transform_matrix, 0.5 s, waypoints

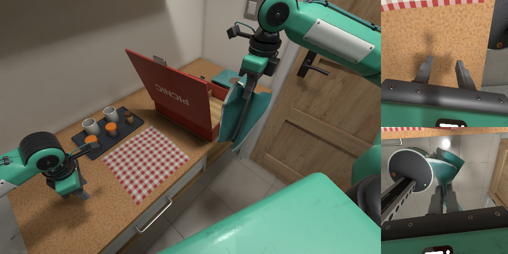R 436 -352 362, -2 5 -100, 49 -87 -5, 7. L 470 182 133, -1 0 -100, -99 -11 1, 43. Base. Head -24 48. Camera 126 -33 681, 61 -27 -75, -41 -91 0
right matrix: 0.869 0.493 -0.023 0.436 0.494 -0.868 0.050 -0.352 0.005 -0.054 -0.999 0.362; gripper: 0.007
left matrix: 0.115 -0.993 -0.008 0.470 -0.993 -0.115 0.004 0.182 -0.004 0.007 -1.000 0.133; gripper: 0.043
base: 0.000 0.000 0.000
head: -0.418 0.839

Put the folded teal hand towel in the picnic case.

right matrix: 0.870 0.493 -0.021 0.510 0.493 -0.869 0.045 -0.418 0.004 -0.049 -0.999 0.362
left matrix: 0.115 -0.993 -0.008 0.470 -0.993 -0.115 0.004 0.182 -0.005 0.007 -1.000 0.133
head: -0.417 0.841
